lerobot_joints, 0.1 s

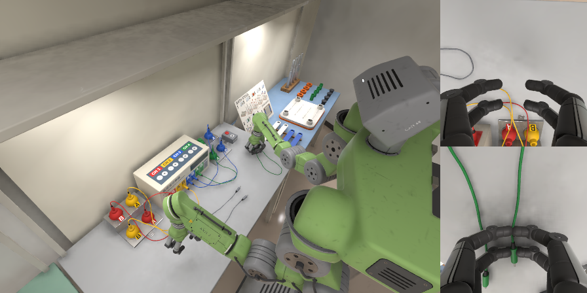R joints 32 13 39 45 41 -120 -50, 504 -466 -4, 0 0 -100, 53 85 0, 0, tips 19 -8 130, 18 5 130, -18 10 129, -18 -11 129. L joints 8 -33 89 55 56 -143 -42, 444 248 100, 0 0 -100, 0 100 0, 33, tips 18 25 131, 18 -25 130, -18 -25 130, -18 25 130. Torso joints 699. Base. Camera 122 502 977, 40 -61 -68, -82 -58 3
{"right_j1.pos": 32.4, "right_j2.pos": 13.1, "right_j3.pos": 38.9, "right_j4.pos": 45.4, "right_j5.pos": 40.8, "right_j6.pos": -119.8, "right_j7.pos": -49.5, "right_grip.pos": 0, "right_thumb_x.pos": 19.3, "right_thumb_y.pos": -7.7, "right_thumb_z.pos": 129.5, "right_index_x.pos": 18.4, "right_index_y.pos": 4.9, "right_index_z.pos": 129.6, "right_middle_x.pos": -18.4, "right_middle_y.pos": 10.0, "right_middle_z.pos": 128.8, "right_ring_x.pos": -18.4, "right_ring_y.pos": -10.6, "right_ring_z.pos": 128.9, "left_j1.pos": 7.9, "left_j2.pos": -33.3, "left_j3.pos": 88.6, "left_j4.pos": 55.3, "left_j5.pos": 56.2, "left_j6.pos": -143.0, "left_j7.pos": -41.6, "left_grip.pos": 26, "left_thumb_x.pos": 18.3, "left_thumb_y.pos": 24.6, "left_thumb_z.pos": 130.8, "left_index_x.pos": 18.4, "left_index_y.pos": -24.7, "left_index_z.pos": 130.3, "left_middle_x.pos": -18.4, "left_middle_y.pos": -24.7, "left_middle_z.pos": 130.4, "left_ring_x.pos": -18.4, "left_ring_y.pos": 24.6, "left_ring_z.pos": 130.2, "t1.pos": 698.6, "forward.pos": 0.0, "left.pos": 0.0, "turn_left.pos": 0.0}

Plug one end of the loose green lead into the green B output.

{"right_j1.pos": 32.4, "right_j2.pos": 12.3, "right_j3.pos": 40.4, "right_j4.pos": 45.7, "right_j5.pos": 41.8, "right_j6.pos": -121.5, "right_j7.pos": -48.3, "right_grip.pos": 0, "right_thumb_x.pos": 18.3, "right_thumb_y.pos": 11.3, "right_thumb_z.pos": 115.5, "right_index_x.pos": 18.4, "right_index_y.pos": -23.0, "right_index_z.pos": 104.6, "right_middle_x.pos": -18.4, "right_middle_y.pos": -16.3, "right_middle_z.pos": 108.3, "right_ring_x.pos": -18.4, "right_ring_y.pos": 16.0, "right_ring_z.pos": 108.5, "left_j1.pos": 7.9, "left_j2.pos": -33.3, "left_j3.pos": 88.7, "left_j4.pos": 55.3, "left_j5.pos": 56.2, "left_j6.pos": -143.0, "left_j7.pos": -41.6, "left_grip.pos": 26, "left_thumb_x.pos": 18.3, "left_thumb_y.pos": 24.6, "left_thumb_z.pos": 130.8, "left_index_x.pos": 18.4, "left_index_y.pos": -25.1, "left_index_z.pos": 130.3, "left_middle_x.pos": -18.4, "left_middle_y.pos": -25.5, "left_middle_z.pos": 130.4, "left_ring_x.pos": -18.4, "left_ring_y.pos": 25.4, "left_ring_z.pos": 130.2, "t1.pos": 698.6, "forward.pos": -0.1, "left.pos": 0.0, "turn_left.pos": 0.0}
